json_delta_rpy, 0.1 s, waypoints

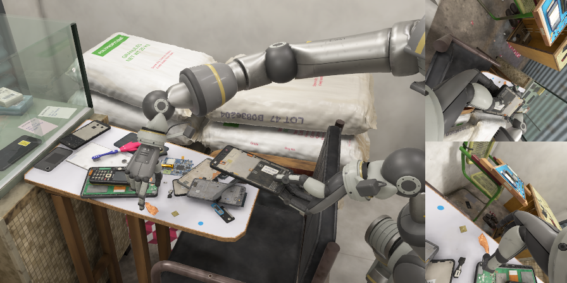R 779 -419 44, 1 1 -100, 74 67 2, 43, tips 13 3 99, 13 80 105, 5 37 63, -8 34 55, -18 33 50. L 625 -168 210, 54 -84 10, -19 -1 98, 0, tips 13 -33 104, 17 -47 106, 3 -45 105, -10 -42 102, -23 -41 92. Camera 958 218 644, -39 -72 -57, -88 47 0

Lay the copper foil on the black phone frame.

{"right": {"position": {"x": 0.1, "y": 0.1, "z": -1.9}, "rotation": {"roll": 0.0, "pitch": 0.1, "yaw": -0.7}, "grip": 0.30, "thumb": {"thumb_x": 1.1, "thumb_y": 13.5, "thumb_z": -8.6}, "index": {"index_x": 0.1, "index_y": -13.0, "index_z": -13.0}, "middle": {"middle_x": 0.0, "middle_y": 0.2, "middle_z": -0.1}, "ring": {"ring_x": 0.4, "ring_y": 0.3, "ring_z": 0.1}, "little": {"little_x": -0.4, "little_y": 0.0, "little_z": 0.3}}, "left": {"position": {"x": -0.2, "y": 0.1, "z": -0.4}, "rotation": {"roll": 0.6, "pitch": -0.3, "yaw": -0.4}, "grip": 0.02, "thumb": {"thumb_x": -0.3, "thumb_y": -19.7, "thumb_z": -8.1}, "index": {"index_x": -0.8, "index_y": 13.8, "index_z": -5.9}, "middle": {"middle_x": 0.5, "middle_y": 3.2, "middle_z": -1.4}, "ring": {"ring_x": 0.5, "ring_y": 2.7, "ring_z": -1.3}, "little": {"little_x": -0.1, "little_y": -1.5, "little_z": -0.1}}}
